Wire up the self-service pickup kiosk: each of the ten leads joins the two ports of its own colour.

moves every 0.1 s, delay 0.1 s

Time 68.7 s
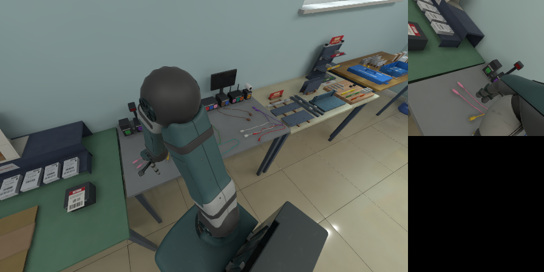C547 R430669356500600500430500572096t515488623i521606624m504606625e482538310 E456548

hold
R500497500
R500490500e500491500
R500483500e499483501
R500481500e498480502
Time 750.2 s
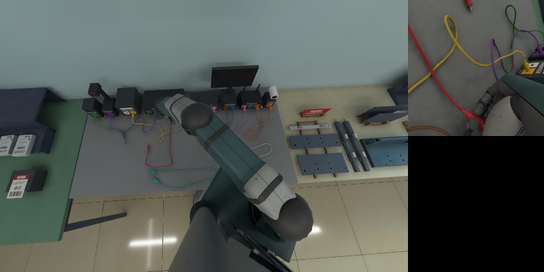C567 R440718373535583543409542493002t518534607i519556608m506545563e491603306 E531569

hold
hold
R500500500
hold
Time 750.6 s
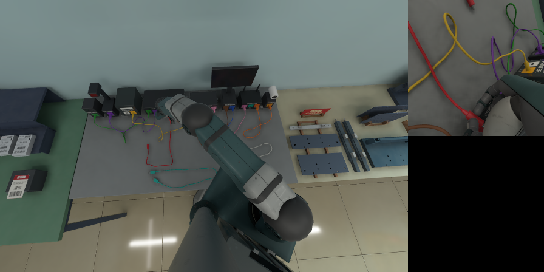C567 R440718373534583544409541493002t518534607i519556608m506545563e491603306 E531569

R500498498
R501494493
R501490488
R501486484500499501500
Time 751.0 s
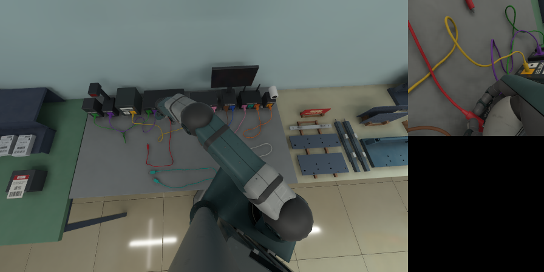C567 R440717372534583544409541493002t518534607i519556608m506545563e491602306 E531569

R502483479501500502500
R504479474502502504500
R504481477501503505500t501505498
R503489487t501506497i501494496
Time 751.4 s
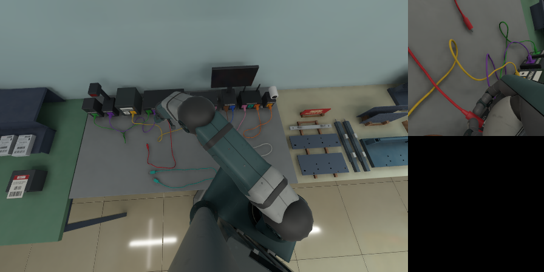C567 R441710363531584545407537494002t518534607i519556608m506545563e491590302 E531569

R502494491500502502500t500507497i501493496
R503490484501503504500t500506497i501494496
R505486472502505508500t500505498i501495497
R507487463502506510500
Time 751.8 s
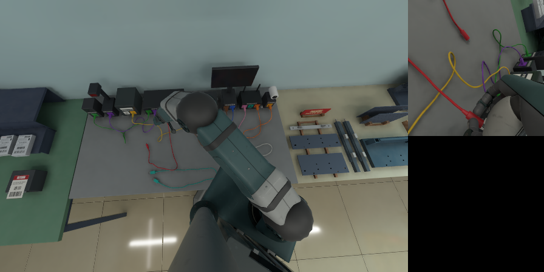C567 R442706356528585545405532498002t518534607i519556608m506545563e492582299 E531569

R506492469502505509500t500506497i501494496
R503497484t500507497i501493496
R502501490500502503500t501508496i502492495
R503503482500503505500t500505498i501495497
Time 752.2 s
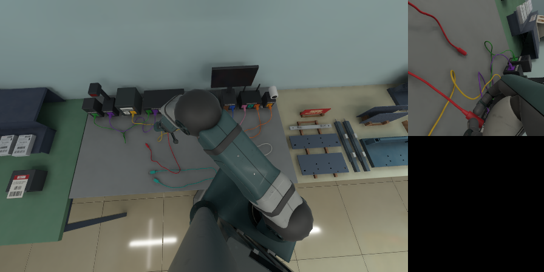C567 R443703347522586545403522504002t518534607i519556608m506545563e492573295 E531569

R505508471501504509500
R506516464501504511500
R506518470501503509500
R503511484500501505500i501494497
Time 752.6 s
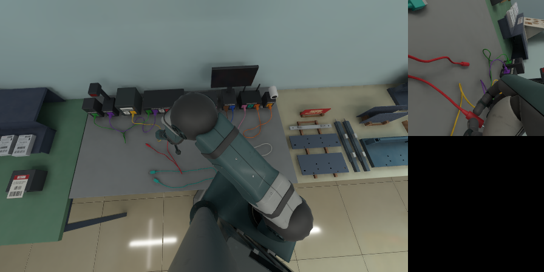C567 R445706337514588545401511509002t518534607i519556608m506545563e490573293 E531569

R501507492500501503500t500507497i501493496
R502513489500502504500t500504498i501495497
R504520488500502505500
R503523494500503504500
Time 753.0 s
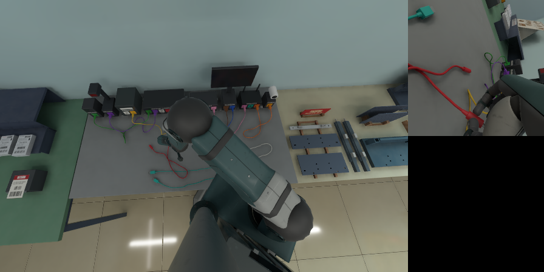C567 R446713330509589545401504512002t518534607i519556608m506545563e488577292 E531569

R502518499500502503500
R501509500
R501505502
R501509508501501500500
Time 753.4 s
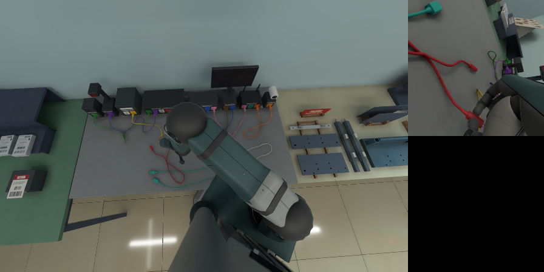C567 R446719329507589545401500514002t518534607i519556608m506545563e486583294 E531569

R501513512502500500500
R501513513504499500500
R501509509504498500500
hold
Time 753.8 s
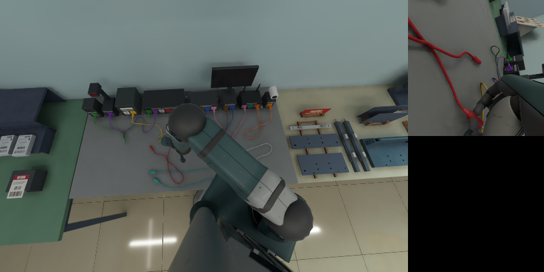C567 R447723334507587548401500514002t518534607i519556608m506545563e486588296 E531569

R501503504503498500500
R501506507504497499500
R501508510505497499500
R501506511505498500500
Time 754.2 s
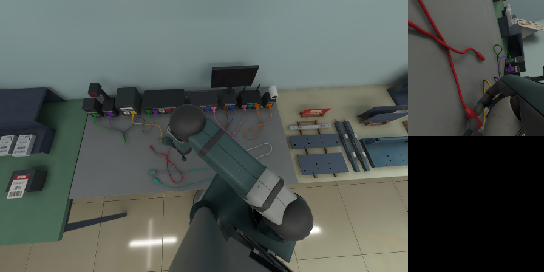C567 R447725336506585552401500511002t518534607i519556608m506545563e485592298 E531569

R502504510504499500500
R502503508
R501502505502500500500
R500501502501500500500t500506498i501494497
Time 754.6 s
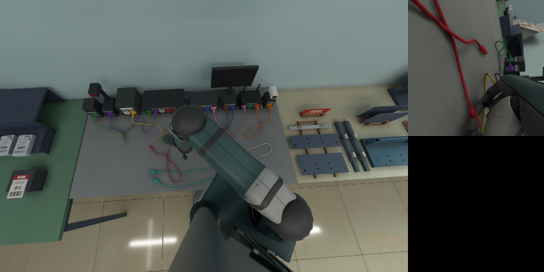C567 R447727340505582557400500510002t518534607i519556608m506545563e486595299 E531569

R500501501t501507498i502493496
Rt501508497i502492495
Rt501509496i502491495
R500498500t501511495i501490494
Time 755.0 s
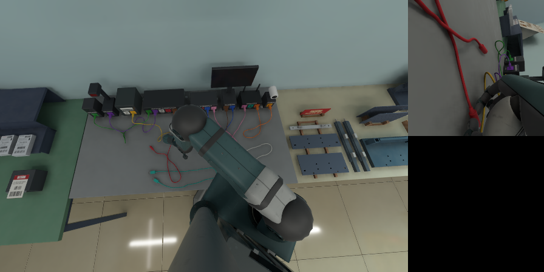C567 R447727341505582557400500510002t518534607i520556607m506545563e486595300 E531569

R501492499
R500484500t501509496i501491495
R500478502500499499500t500506498i501494497
R498475506500499497500t500505498i501495497
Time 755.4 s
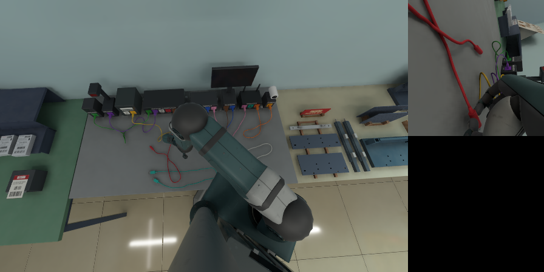C567 R447722341505582557400500510002t518534607i519556608m506545563e487592299 E531569

R497475510499498495500
R497481510499498495500
R498490506
R498494506500499498500
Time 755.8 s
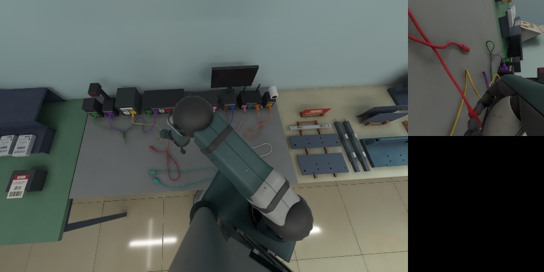C567 R446714344509582557400505507002t518534607i519556608m506545563e489583298 E531569

R496491512500498495500
R494489519499497492500
R493491522498497491500
R494495518498497493500
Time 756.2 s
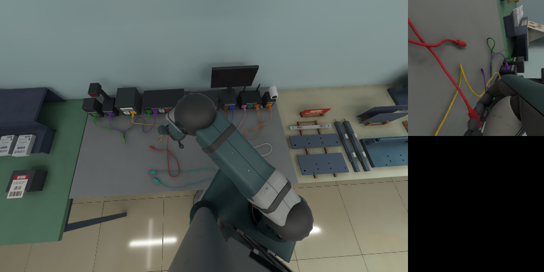C567 R445710350514582556401514504002t518534607i519556608m506545563e491581298 E531569

Ri501494497
R498499507500498497500
R496501513499497494500i501495497
R493503520498496492500
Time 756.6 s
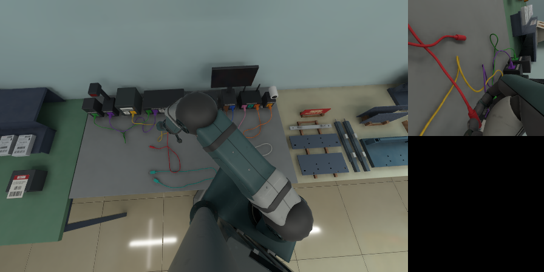C567 R443710354517581556402521500002t518534607i519556608m506545563e491581299 E531569

R492505521498496492500
R495504516499497494500i501494497
R498501508t501507497i501493496
R498502506500499498500t501505498i501494497
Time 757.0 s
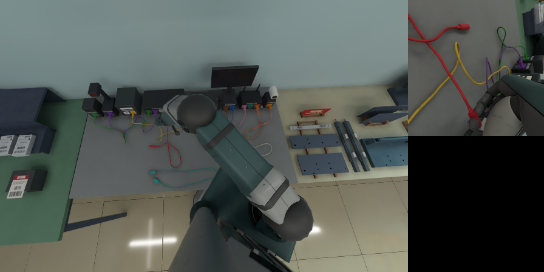C567 R441711362523581555405530495002t518534607i519556608m506545563e491586301 E531569

R496506512499498497500i501495497
R495511520499499496500
R496513523499500497500i501494497
R498513521t500507497i501493496
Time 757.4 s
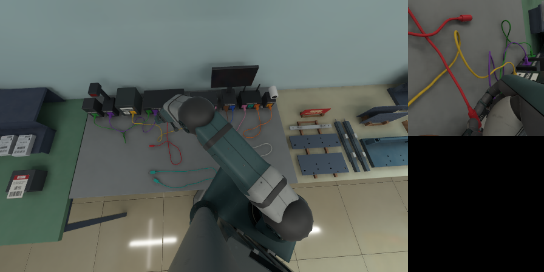C567 R440714367525580554406534493002t518534607i519556608m506545563e491591303 E531569

R499511518500501500500t500506498i501494497
R500508513500502500500t500505498i501495497
hold
hold
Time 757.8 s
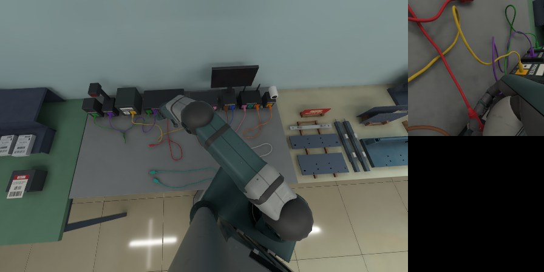C567 R439718374527580553406535494002t518534607i519556608m506545563e492600306 E531569

hold
hold
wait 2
R499499500
hold
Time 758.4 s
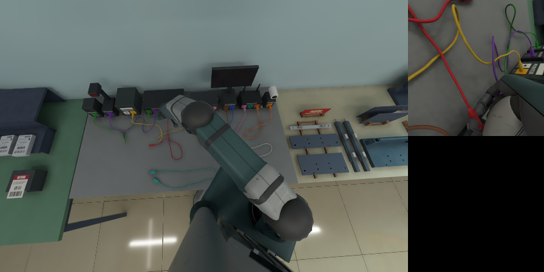C567 R439718374527580553406535495002t518534607i519556608m506545563e492600306 E531569

hold
hold
R500500501498500498500
R500500502497500497500
R500501502496500496500
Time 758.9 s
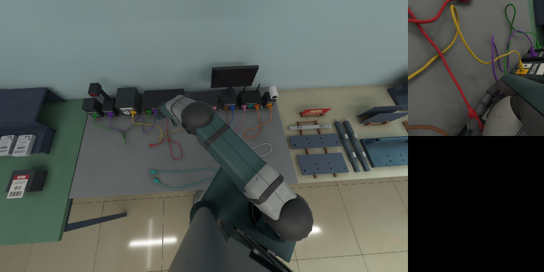C567 R439718375528581552407536494002t518534607i519556608m506545563e491601306 E531569

R501501502496500496500
R500501502496500496500
R500500502496500496500
R500501502496500496500
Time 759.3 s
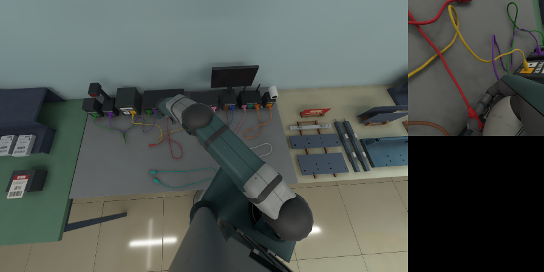C567 R439719375532582547409541492002t518534607i519556608m506545563e491604306 E531569

R500500503496500496500
R500500503
R500500503
R500499503
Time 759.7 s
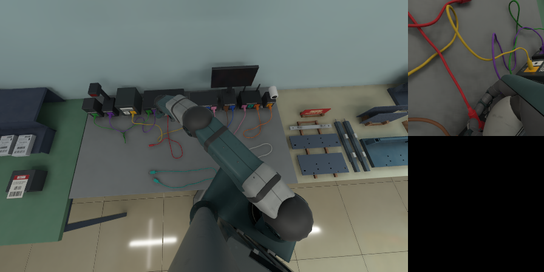C567 R439719376536583544411544490002t518534607i519556608m506545563e492608307 E531569

R500499503500501500500
R500499503
R501499502
R501500501
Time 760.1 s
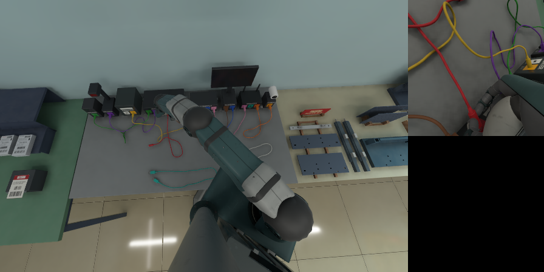C567 R439719377536583543411544490002t518534607i519556608m506545563e492609307 E531569

R500502501
hold
R500500502
R500498503
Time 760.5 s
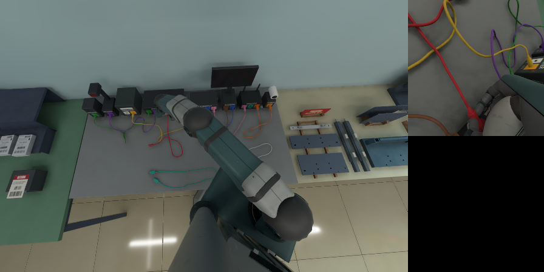C567 R439720378536583543411544490002t518534607i519556608m506545563e492610307 E531569

R500499503
Ri501494497
Rt500507497i501493496
R500499501
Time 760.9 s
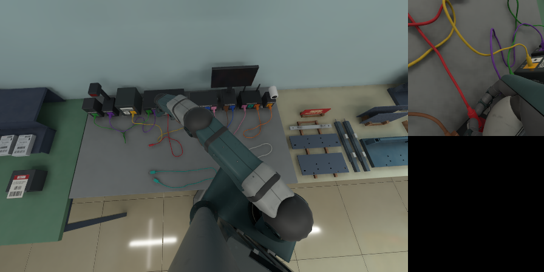C567 R439719378536583543411544490002t518534607i519556608m506545563e492611307 E531569

Rt501509496i502492495
Rt501512494i502489493
R500499502t502517490i504484489m500500501
Rt502519489i504483488
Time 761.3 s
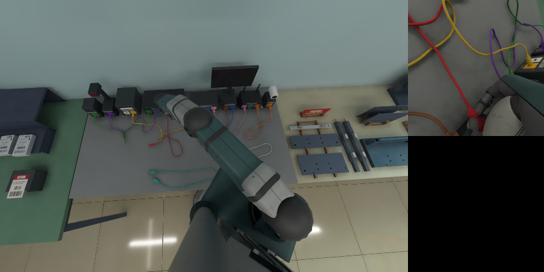C567 R439719378536583543411544490002t518534607i519556608m506545563e492611307 E531569

R500499503
R500499504m500500499
R500499505500501500500
R500499506
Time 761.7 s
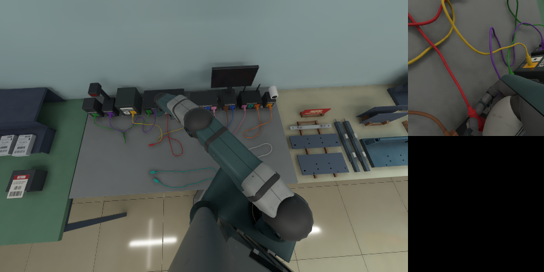C567 R439719379536583543411544490002t519534607i519557608m506545563e492612308 E531569

R500499506
R500499507
R499499508
R499499508
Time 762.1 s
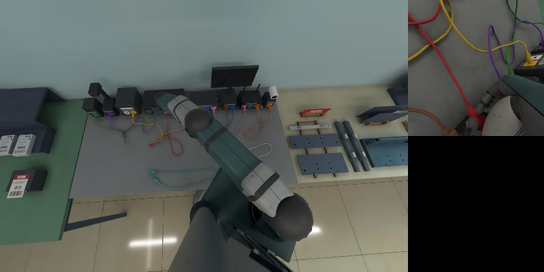C567 R439719381537583543411545491001t520535607i519556608m506545562e492614308 E531569

R499499507500501501500
hold
hold
R500499502
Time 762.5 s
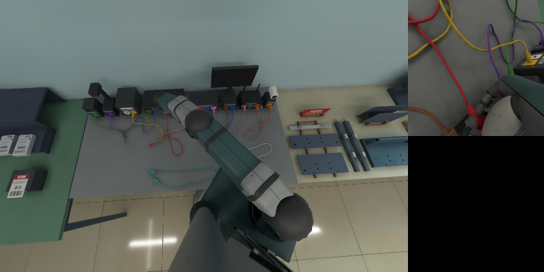C567 R439719381537583542411545491001t521535606i519556608m506545562e492615308 E531569

R500499497500500501500t499514492i503487492
R500499498500500500500t500505498i501495498
Rt500499500i500501500
Rt501496500i500503499
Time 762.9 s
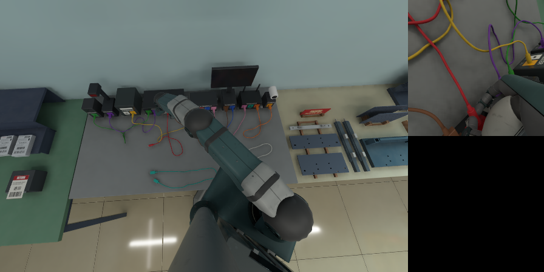C567 R439719380537583543411544491001t521535606i518557608m506545562e492613307 E531569

R500499500t500494500i499505499
R499497499500500500500t498493501i499507499m500499505
R498494497t497498500i499505500m500497505
R497492495500499500500m500499509
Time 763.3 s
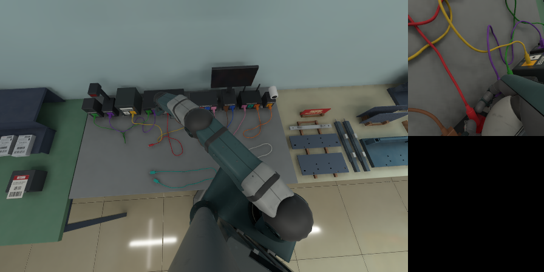C567 R439718380537583543411544491011t520528607i518563607m506544565e492612308 E531569

R496490494
R495486492500498500500m500501505
R494484489500498500500m500500503
R495483488500498500500
